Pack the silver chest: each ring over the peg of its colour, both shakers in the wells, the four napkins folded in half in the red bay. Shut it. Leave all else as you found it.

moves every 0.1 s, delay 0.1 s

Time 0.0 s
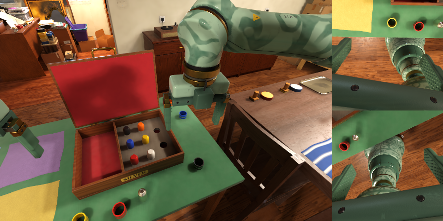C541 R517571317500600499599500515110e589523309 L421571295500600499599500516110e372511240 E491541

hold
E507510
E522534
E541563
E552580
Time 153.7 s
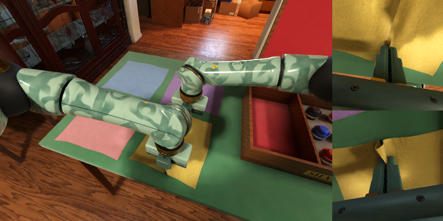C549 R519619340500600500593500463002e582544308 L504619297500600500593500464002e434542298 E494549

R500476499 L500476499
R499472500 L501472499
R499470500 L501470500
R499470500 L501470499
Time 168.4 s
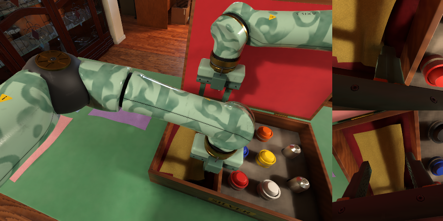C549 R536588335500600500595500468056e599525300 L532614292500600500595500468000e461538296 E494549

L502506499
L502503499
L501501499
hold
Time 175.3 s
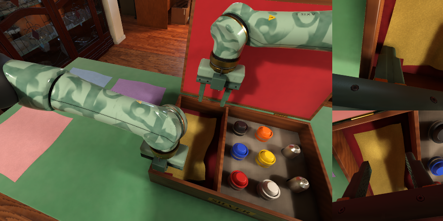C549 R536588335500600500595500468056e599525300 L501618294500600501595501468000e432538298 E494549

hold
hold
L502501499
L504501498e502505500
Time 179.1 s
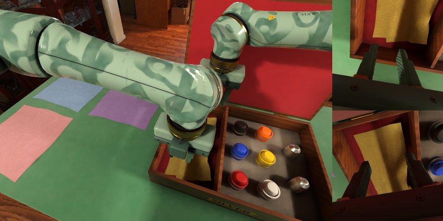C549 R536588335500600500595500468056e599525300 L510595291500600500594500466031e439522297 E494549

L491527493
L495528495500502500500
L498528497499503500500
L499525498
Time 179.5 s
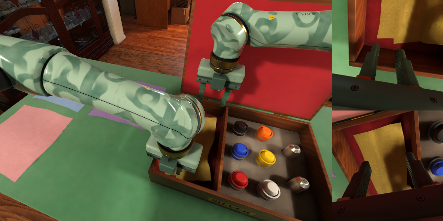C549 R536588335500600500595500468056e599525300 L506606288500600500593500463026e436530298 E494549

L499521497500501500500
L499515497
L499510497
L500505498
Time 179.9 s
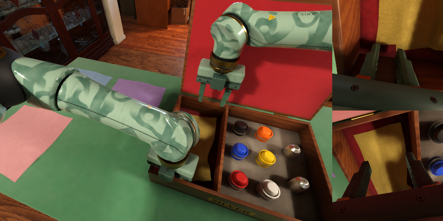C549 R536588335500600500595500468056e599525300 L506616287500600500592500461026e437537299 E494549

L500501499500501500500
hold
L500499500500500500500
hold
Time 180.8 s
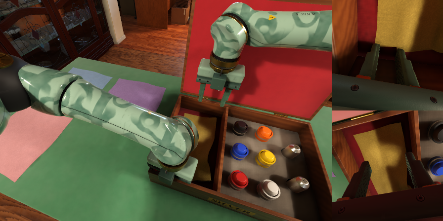C549 R536588335500600500595500468056e599525300 L506618287500600500592500461026e437540299 E494549

L500502499500500500497
L500502499500500500496
hold
L499502500500500501503
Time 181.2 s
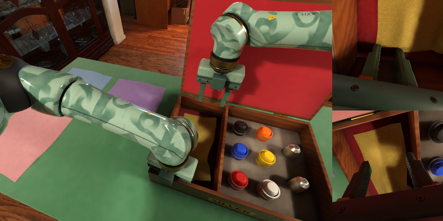C549 R536588335500600500595500468056e599525300 L506618287501600500592499460023e437540299 E494549

hold
hold
hold
L498502499500500500495
L498502500500500500492
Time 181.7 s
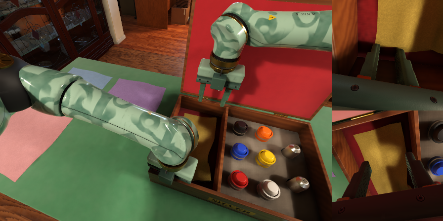C549 R536588335500600500595500468056e599525300 L506618287500600500592500460026e437540299 E494549

L497502500
L497502500500500501495
R499499500 L496502500
L497502500500500500496
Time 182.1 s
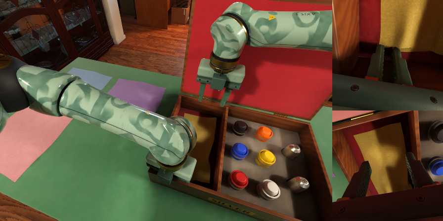C549 R536588335500600500595500468056e599525300 L505618287501600500592500460013e436540299 E494549

L496502501
hold
hold
hold
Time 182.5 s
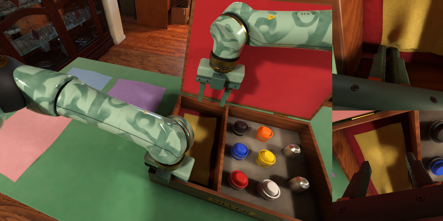C549 R535588335500600500595500468056e599525300 L504618288501600500592499460008e435540299 E494549

hold
L498496500
L499490500
L500482500
L502476501
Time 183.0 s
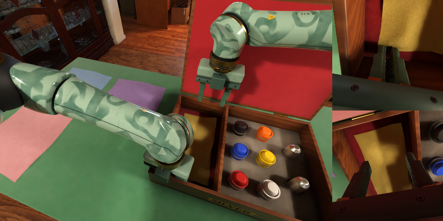C549 R535588335500600500595500468056e599525300 L504616288501600500592499461008e435538299 E494549

L505470502500499500500
L510466504
L514465506500497501500
L516467506500495501500
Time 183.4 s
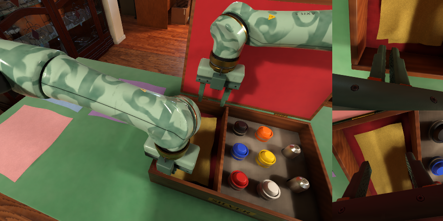C549 R535588335500600500595500468056e599525300 L506604289501600500592499461008e436529298 E494549

L515471505500495501500
L513476504500497500540e511486497
L510482503500498500540e508492498
L506488502500499500540
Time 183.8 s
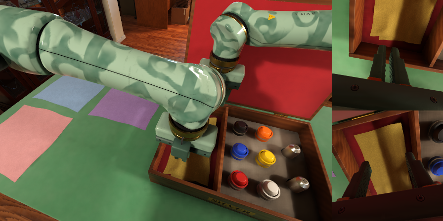C549 R535588335500600500595500468056e599525300 L512592291499600500594501467008e441520297 E494549

L503493501500499500540
L501498500500500500540
L500500500500500500534
hold
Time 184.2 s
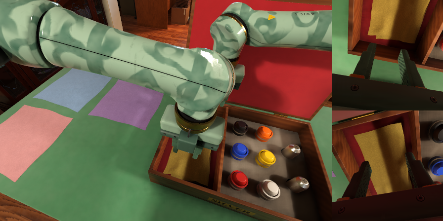C549 R535588335500600500595500468056e599525300 L514588292499600500595501468048e443518296 E494549

hold
hold
hold
B500502500
B501507500
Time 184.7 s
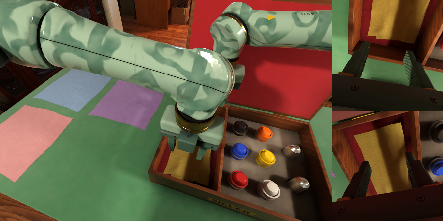C549 R535588335500600500595500468056e599525300 L514589292499600500595501468056e443518296 E494549

B503514500
B504521500
B505528500
B506535500
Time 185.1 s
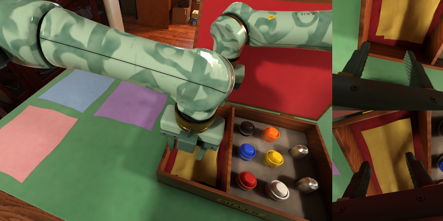C549 R535588335500600500595500468056e600525300 L514589292499600500595501468056e444518296 E494549

B507541500
B508547500
B509553500
B510558500
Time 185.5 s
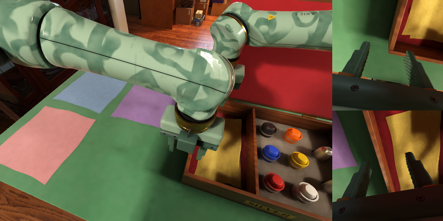C549 R535588335500600500595500468056e601525300 L514589292499600500595501468056e445518296 E494549

B511562500
B511565500
B512567500
B512570500
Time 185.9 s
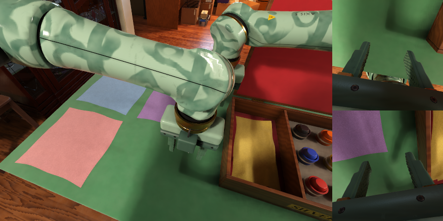C549 R535588335500600500595500468056e602525300 L514589292499600500595501468056e446518296 E494549

B512571500
B512572501
L500499499 B512571501
B512570500
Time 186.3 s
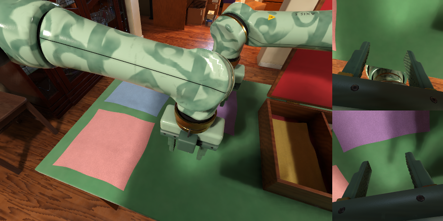C549 R535588335500600500595500468056e603525300 L514589292499600500595501468056e447518296 E494549

B512568500
B512565500
B511562500
B510558500
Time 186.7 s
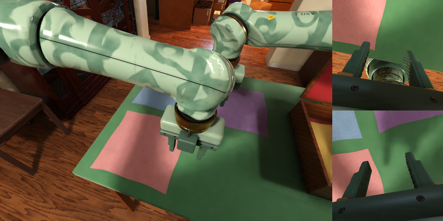C549 R536588335500600500595500468056e602525300 L514589292499600500595501468056e446518296 E494549

B509553500
B508548500
B507542500
B506536500
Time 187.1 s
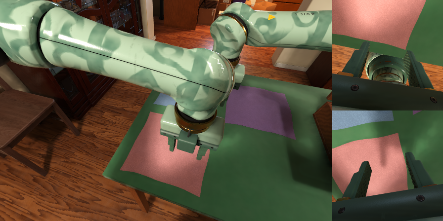C549 R536588335500600500595500468056e601525300 L514589292499600500595500468056e445518296 E494549

B505529500
B504522500
B503515501
B501508500
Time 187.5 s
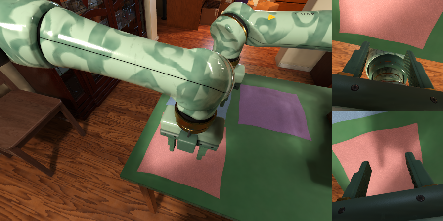C549 R536588335500600500595500468056e600525300 L514589292499600500595500468056e444518296 E494549

hold
hold
hold
hold
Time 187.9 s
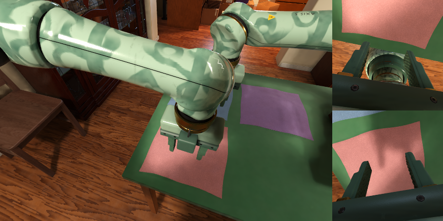C549 R535588335500600500595500468056e598525300 L514589292499600500595501468056e442518296 E494549

hold
hold
R500500499 L500500499
R497504500 L500505499
R494509500 L500510500
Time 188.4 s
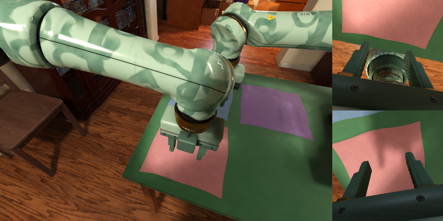C549 R535588335500600500595500468056e599525300 L514589292499600500595501468056e443518296 E494549

R492516501 L500516500
R489521501 L499522499
R486527501 L499528499
R485531502 L499532500
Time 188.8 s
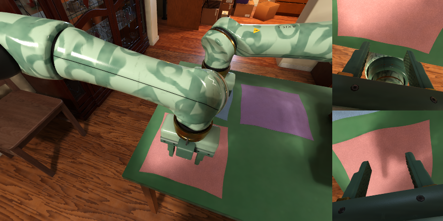C549 R531596336500600500595500468056e595528302 L514597292499600500595501468056e443523297 E494549

R487535501 L499535500
R490535501 L500534500
R495532500 L500530499500501499500
R498526500 L500525499
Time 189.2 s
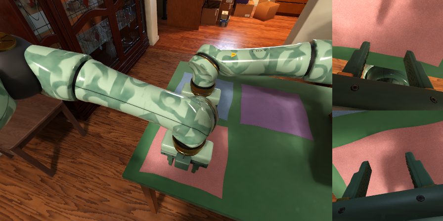C549 R526611336500600500595500468056e590537305 L514612292499600500595501468056e445533299 E494549

R500519499 L499518499
R500514499 L500512499
R500507499 L500506500
hold
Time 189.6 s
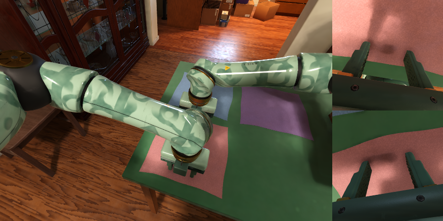C549 R526619336500600500595500468056e588542306 L514619292500600500595500467056e445539299 E494549

hold
hold
R500502500 L500503499
R500505500 L500506498
R500507500 L500506499
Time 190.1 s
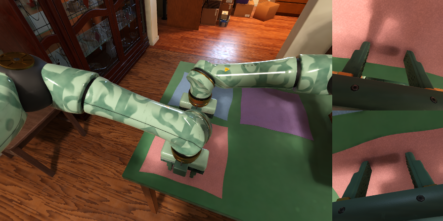C549 R526620337500600500595500468056e588543306 L514620292500600500595500467056e445540299 E494549

R500505500 L500505499
R500503499
L500503500
hold
hold
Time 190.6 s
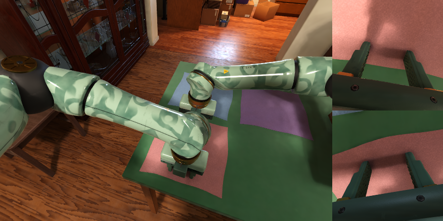C549 R526621337500600500595500468056e588544306 L514621292501600500595499467055e445541299 E494549

R500503499500500500495 L500503500501500501495
Le500505500
hold
hold
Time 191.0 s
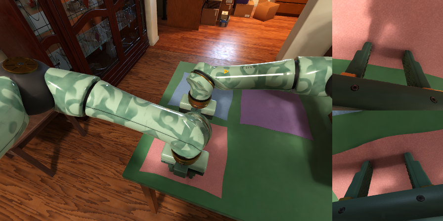C549 R526621337500600500595500468052e588544306 L514621292501600500595499467051e445542299 E494549

R500503500500500500494 L499503500500500501495
hold
hold
hold
R500503500500500500494 L498503500500500501494
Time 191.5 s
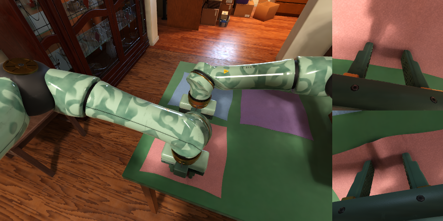C549 R526621337500600500595500468046e588544306 L514621292501600500595499467046e445542299 E494549

hold
hold
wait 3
R500503500500500500494 L498503500501500501494
hold
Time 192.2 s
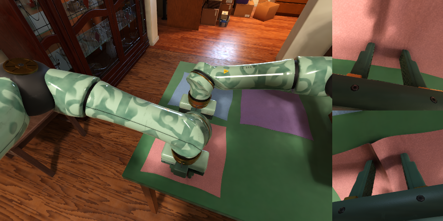C549 R526621337500600500595500468042e588544306 L514621292501600500595499468041e445542299 E494549

hold
hold
R500503500500500500494 L498503501500500501494
hold
R500503500500500500493 L498503501500500501494
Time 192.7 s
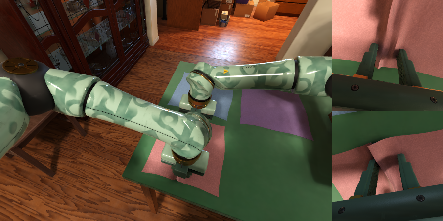C549 R526621337500600500595500468032e588544306 L514621292501600500595499468032e445542299 E494549

hold
hold
hold
R500503500500500500493 L498503500500500501492
hold
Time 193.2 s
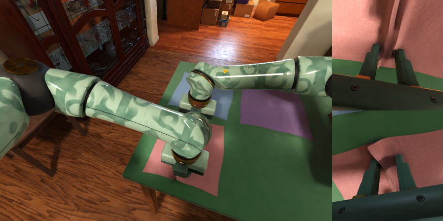C549 R526621337500600500595500468026e588544306 L514621292501600500595499468027e445542299 E494549

R500503499500500500493 L499503500500500500494
hold
R500503500500500500494 L499503500500500501494
hold
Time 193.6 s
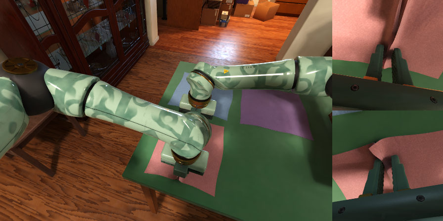C549 R526621337500600500595500468014e588544306 L514621292501600500595499468015e445542299 E494549

R500503500500500500497 L499503500500500500496
hold
R501504500500500500497 L499503500500500500497
hold
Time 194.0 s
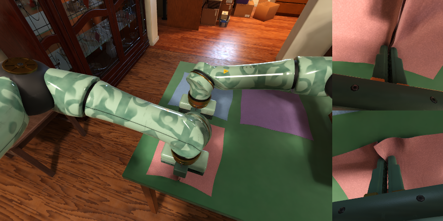C549 R526621337500600500595500468004e588544306 L514621292501600500595499468003e445542299 E494549

hold
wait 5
R501499500 L499499500
R501494500 L499494500
R501488500 L500486500
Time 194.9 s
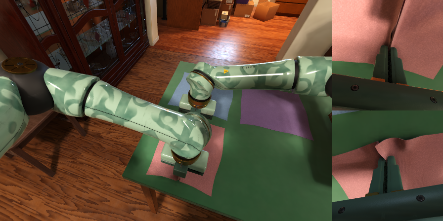C549 R526621337500600500595500468002e588543306 L514621292501600501595500468002e445542299 E494549

R501481499 L501480500
R500475499 L500474500
R500471500 L500470500
R500469500 L499469500499500501500
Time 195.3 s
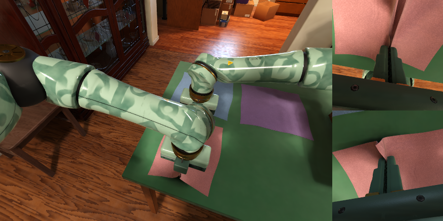C549 R526613336500600500595500468002e589539306 L514613292501600500595500468002e444536299 E494549

R499469500 L499470500
R498469501 L499469500
R497470501 L498469501
R496470501 L497470501
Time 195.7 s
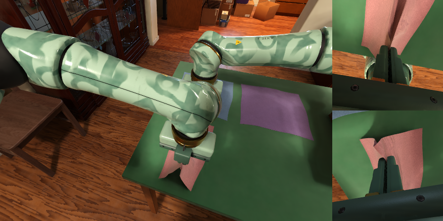C549 R526600337500600500595500468002e590531305 L513600292500600500595500468002e443526298 E494549

R494470501 L494471501
R491471503 L491471503
R487473504 L487473504
R483475505 L484475505e481487495
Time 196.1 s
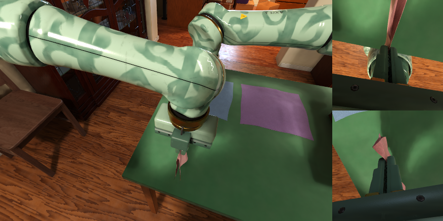C549 R523587338500600500595500468002e588524305 L511587293500600500595500468002e439517296 E494549

R481477506 L481477506e480490495
R480479507 L479478506e478490494
R479480507 L479480506
R481482506 L481483506
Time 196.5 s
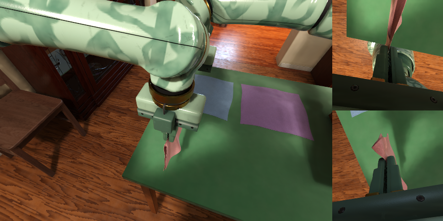C549 R515577340500600500595500468002e579519306 L503577296500600500595500468002e430511293 E494549

R485485505 L484486505
R489489504 L489489503
R492493503 L492492502
R496496501 L496496501
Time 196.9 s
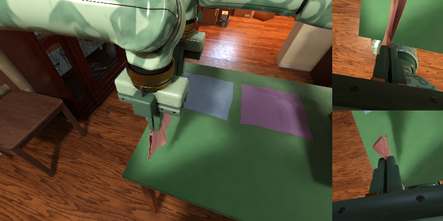C549 R508571343500600500595500468002e572515307 L496571299500600500595500468002e424508291 E494549

hold
hold
hold
hold
